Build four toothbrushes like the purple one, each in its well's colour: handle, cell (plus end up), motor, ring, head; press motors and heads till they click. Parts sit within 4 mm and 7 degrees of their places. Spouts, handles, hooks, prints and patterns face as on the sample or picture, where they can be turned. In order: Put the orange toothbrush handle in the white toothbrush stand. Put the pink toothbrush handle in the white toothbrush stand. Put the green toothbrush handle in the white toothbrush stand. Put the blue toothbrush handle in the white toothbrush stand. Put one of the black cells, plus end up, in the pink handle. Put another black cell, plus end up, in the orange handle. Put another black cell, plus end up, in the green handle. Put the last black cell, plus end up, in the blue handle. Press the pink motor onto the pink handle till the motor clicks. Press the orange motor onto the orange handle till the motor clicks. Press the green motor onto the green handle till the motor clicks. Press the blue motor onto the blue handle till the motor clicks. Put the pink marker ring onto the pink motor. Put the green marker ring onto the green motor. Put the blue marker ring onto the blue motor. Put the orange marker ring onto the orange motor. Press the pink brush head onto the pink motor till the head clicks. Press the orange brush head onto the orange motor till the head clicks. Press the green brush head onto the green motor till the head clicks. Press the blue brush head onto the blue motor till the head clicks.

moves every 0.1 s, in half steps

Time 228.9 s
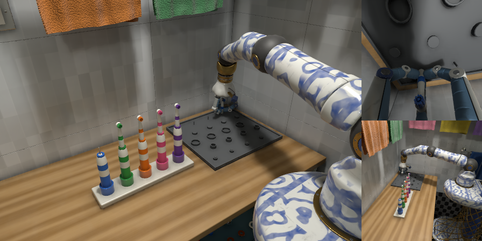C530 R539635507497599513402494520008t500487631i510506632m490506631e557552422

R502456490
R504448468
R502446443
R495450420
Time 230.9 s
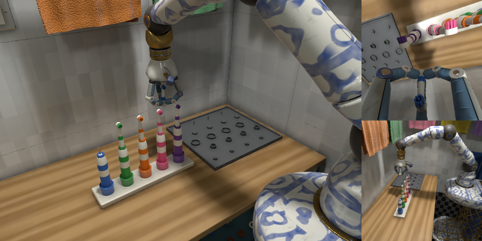C530 R482593439499600506402498518008t500487631i510506632m490505631e531505376

R422466440
R423466438496500499500
R422466433
R422466431498498500500
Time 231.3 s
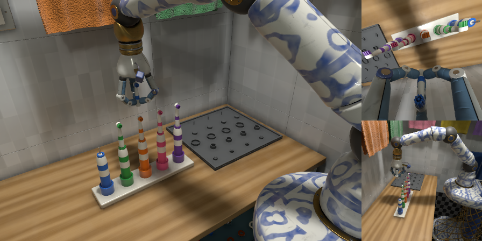C530 R465586425500600503402499519008t500487631i510506632m490505631e526508371

R427466430498498501500
R431468427496500501500e469524474
R436470425
R445480421
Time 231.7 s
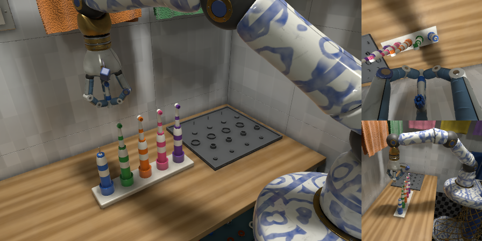C530 R450578409500600501402499518008t500487631i510506632m490505631e519513366

R462494421498500500500
R486516433
R502538449
R509560471m509494494
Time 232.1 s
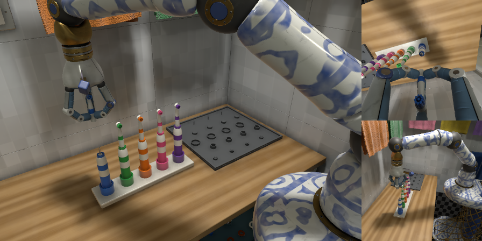C530 R445582394500600501402500518008t500487631i510506632m490505631e518512358

R507570489
R502562499
R502542500
R502520500
